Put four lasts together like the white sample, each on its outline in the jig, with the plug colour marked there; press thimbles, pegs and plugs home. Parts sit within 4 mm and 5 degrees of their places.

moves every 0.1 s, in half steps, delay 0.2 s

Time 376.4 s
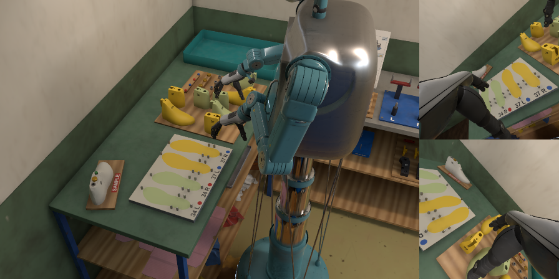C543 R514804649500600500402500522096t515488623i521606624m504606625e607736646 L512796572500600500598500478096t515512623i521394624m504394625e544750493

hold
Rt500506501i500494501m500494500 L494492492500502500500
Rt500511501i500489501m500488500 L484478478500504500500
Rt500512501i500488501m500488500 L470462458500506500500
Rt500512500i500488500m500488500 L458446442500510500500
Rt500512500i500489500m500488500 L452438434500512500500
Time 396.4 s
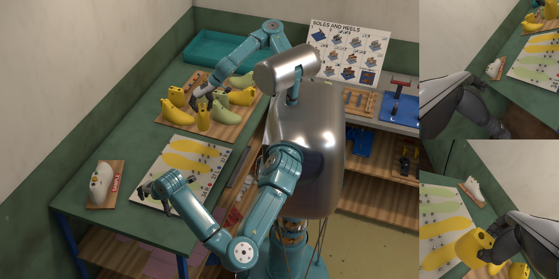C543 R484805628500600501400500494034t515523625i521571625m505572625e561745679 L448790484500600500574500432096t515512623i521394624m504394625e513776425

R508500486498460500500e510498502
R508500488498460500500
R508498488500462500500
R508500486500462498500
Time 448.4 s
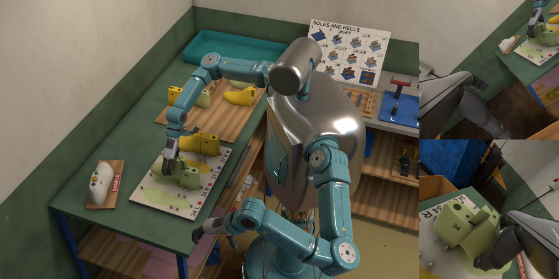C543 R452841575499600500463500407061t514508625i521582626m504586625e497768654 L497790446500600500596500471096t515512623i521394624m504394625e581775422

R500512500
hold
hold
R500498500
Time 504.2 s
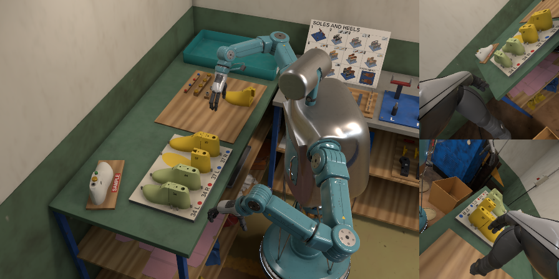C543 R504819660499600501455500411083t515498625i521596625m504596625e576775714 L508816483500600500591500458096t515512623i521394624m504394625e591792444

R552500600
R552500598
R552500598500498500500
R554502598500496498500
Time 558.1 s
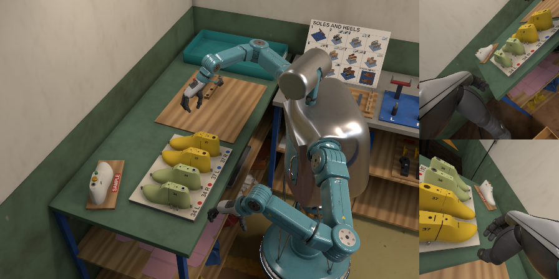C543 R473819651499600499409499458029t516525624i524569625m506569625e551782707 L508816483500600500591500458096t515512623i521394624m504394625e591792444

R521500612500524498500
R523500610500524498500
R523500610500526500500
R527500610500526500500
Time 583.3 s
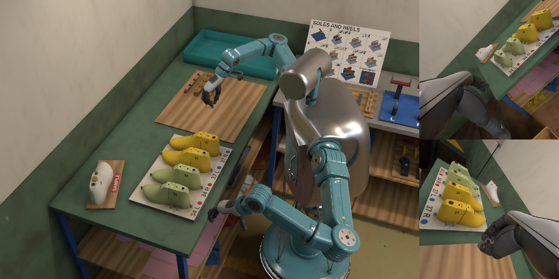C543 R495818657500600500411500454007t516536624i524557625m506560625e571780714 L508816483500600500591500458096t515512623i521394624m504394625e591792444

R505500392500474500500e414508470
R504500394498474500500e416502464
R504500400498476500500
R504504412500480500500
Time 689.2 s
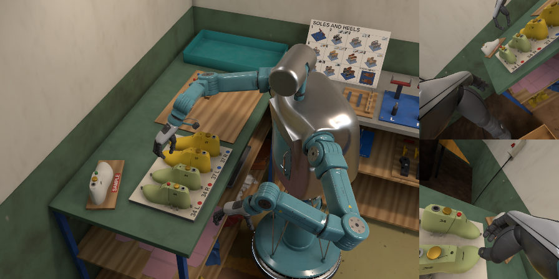C543 R448819577499600500415499447023t515528624i524566625m507566625e491791655 L513816482500600500596500472096t515512623i521394624m504394625e600792455

R503504610502524498500e528496586
R503502610500524498500
R505502610500524500500
R505504610502524500500
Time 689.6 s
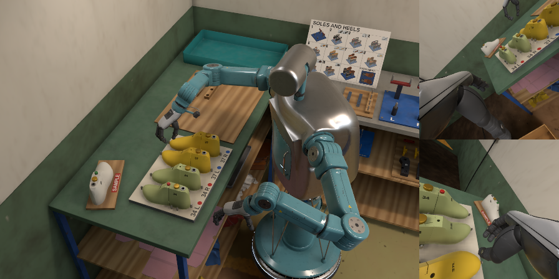C543 R448820601500600500407500463023t515528624i524566625m507566625e496792674 L513816482500600500596500472096t515512623i521394624m504394625e600793455

R505502610502524498500
R505504610500522498500
R507502610500520500500
R509504608502520500500
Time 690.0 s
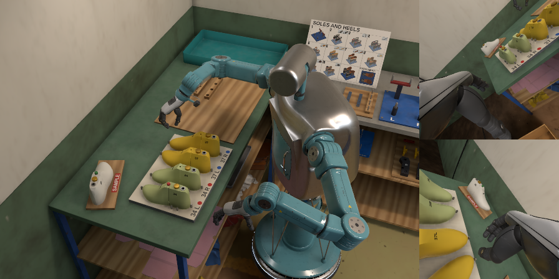C543 R450820622500600500402500478023t515528624i524566625m507566625e505792691 L513816482500600500596500472096t515512623i521394624m504394625e600792455

R509502608502520498500
R509502608500518498500
R509502610500518500500
R511502610500516500500
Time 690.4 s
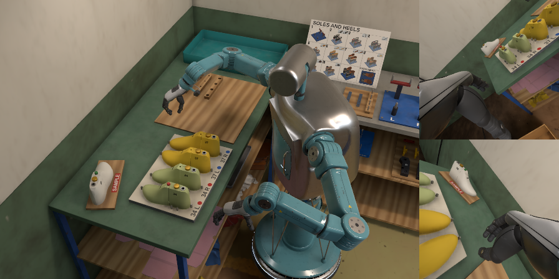C543 R452821648500600500400500494023t515528624i524566625m507566625e518790705 L513816482500600500596500472096t515512623i521394624m504394625e600792455

R513502608500516500500
R513502608502516500500
R513502610502514500500
R515502610500514500500
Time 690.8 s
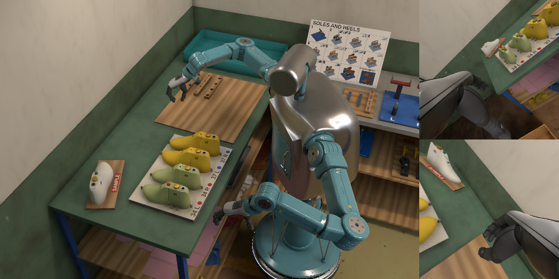C543 R454821668500600500400500505023t515528624i524566625m507566625e533785715 L513816482500600500596500472096t515512623i521394624m504394625e600792455

R515502608500514500500
R517504608500512500500e552478512
R517502608500510500500e550488510
R517502610500510500500e542486506
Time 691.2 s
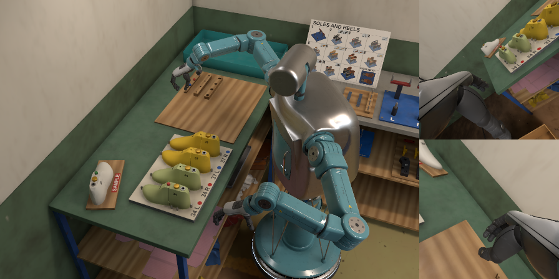C543 R458822695500600500401500517023t515528624i524566625m507566625e547778720 L513816482500600500596500472096t515512623i521394624m504394625e600792455

R517502610500510500500e536486504
R519502608502512500500
R520500606502512500500
R519504608500510500500
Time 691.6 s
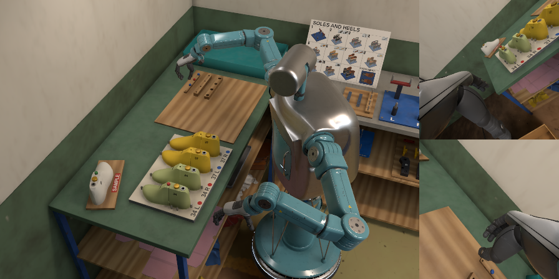C543 R461822715500600500403500523023t515528624i524566625m507566625e556775721 L513816482500600500596500472096t515512623i521394624m504394625e600793455

R517506608500510500500
R517512608502510500500
R518526602502510500500
R516544592500510500500
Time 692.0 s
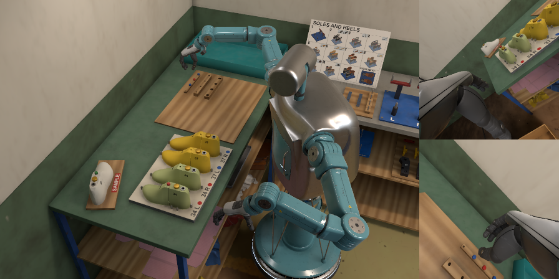C543 R465823738500600500405500530023t515528624i524566625m507566625e560774722 L513816482500600500596500472096t515512623i521394624m504394625e600793455

R514568576500508500500
R510582558502506500500
R506586536502504500500
R504580516
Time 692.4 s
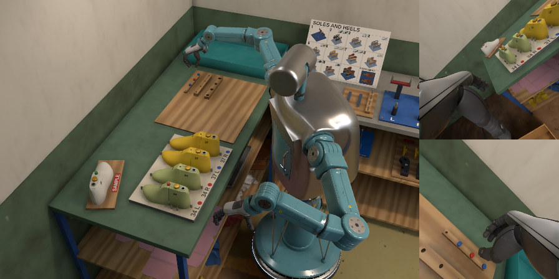C543 R469834759500600499407500537023t515528624i524566625m507566625e557776722 L513816482500600500596500472096t515512623i521394624m504394625e600793455

R502562506
R500538502
R500518500
hold
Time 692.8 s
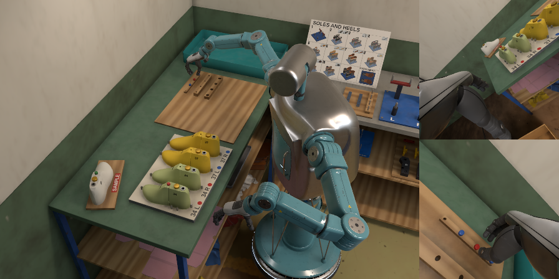C543 R469848763500600500408500538023t515528624i524566625m507566625e552780721 L513816482500600500596500472096t515512623i521394624m504394625e600793455

R500500500
hold
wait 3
R500516498
R500532498
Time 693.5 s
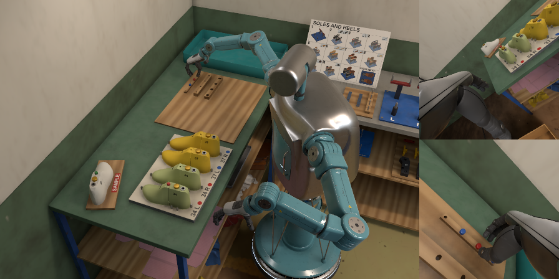C543 R469850763500600500408500538023t515528624i524566625m507566625e551780721 L513816482500600500596500472096t515512623i521394624m504394625e600793455

R500534500
R498526500
R500514500
hold
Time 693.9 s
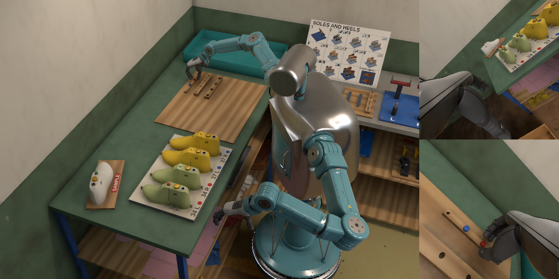C543 R469855763500600500408500538023t515528624i524566625m507566625e550782721 L513816482500600500596500472096t515512623i521394624m504394625e600793455

hold
Rt500502500i500498500m500497500
Rt500504500i500495500m500495500
Rm500495500
Rt500504500i500495500m500494500
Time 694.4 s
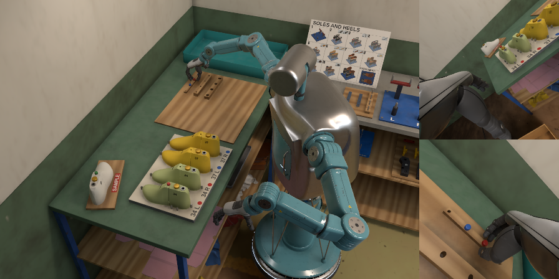C543 R469857763500600500408500538023t515528624i524566625m507566625e549782720 L513816482500600500596500472096t515512623i521394624m504394625e600793455

Rt500503500i500495500m500494500
Rt500503500i500495500m500497500
R500502500t500503500i500495500m499500499
Rt500504500i500495500
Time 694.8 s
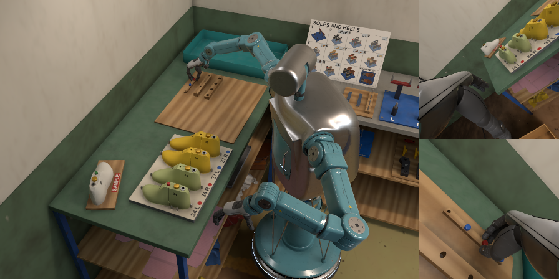C543 R469857763500600500408500538012t515532624i524560625m507560626e549782720 L513816482500600500596500472096t515512623i521394624m504394625e600793455

Rt500501499i500499499m500498499
Rt501504498i499497498m500496499
R500504500500500500500t501508498i499496498m500494499
Rt501509497i499495498m499494498
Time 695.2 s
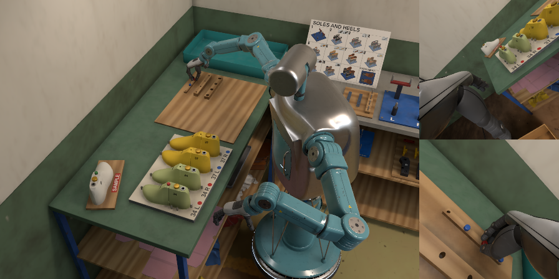C543 R469857763500600500408500538008t515535624i524556626m506559625e549782720 L513816482500600500596500472096t515512623i521394624m504394625e600793455

Rt501508498
Rm500494497
R502502500
hold
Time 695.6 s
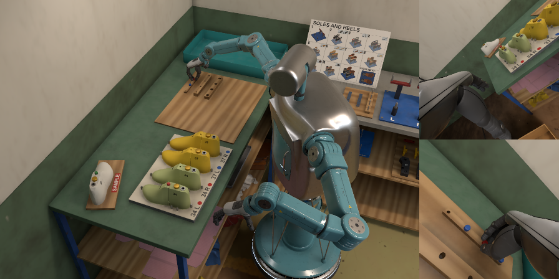C543 R469857763500600500408500538005t515536623i524556625m506558625e549782720 L513816482500600500596500472096t515512623i521394624m504394625e600793455

hold
R502480498
R502452498
R500420500
